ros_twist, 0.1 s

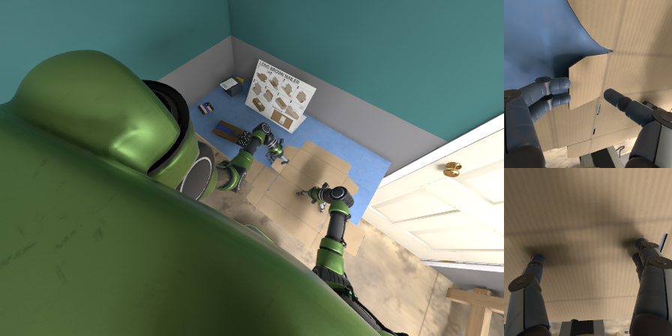R 465 -55 866, 0 0 -100, 5 -100 0, 126, tips 0 -75 145, 12 75 146, -12 74 146. L 538 218 886, 2 -31 -95, 5 -95 31, 43, tips 0 30 130, 12 -31 131, -12 -31 131. Base. Camera 78 41 1778, 34 28 -90, 64 -77 0

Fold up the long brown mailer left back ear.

right_twist: {linear: {x: 0.000, y: 0.000, z: 0.000}, angular: {x: 0.00, y: 0.00, z: 0.00}}
right_gripper: {position: 0.118}
right_thumb: {thumb_x: 0.000, thumb_y: 0.000, thumb_z: 0.000}
right_index: {index_x: 0.000, index_y: 0.000, index_z: 0.000}
right_middle: {middle_x: 0.000, middle_y: 0.000, middle_z: 0.000}
left_twist: {linear: {x: 0.001, y: -0.040, z: 0.056}, angular: {x: 0.00, y: 0.00, z: 0.00}}
left_gripper: {position: 0.027}
left_thumb: {thumb_x: 0.000, thumb_y: 0.000, thumb_z: 0.000}
left_index: {index_x: 0.000, index_y: 0.010, index_z: -0.006}
left_middle: {middle_x: 0.000, middle_y: 0.000, middle_z: 0.000}
cmd_vel: {linear: {x: 0.000, y: 0.000}, angular: {z: 0.00}}
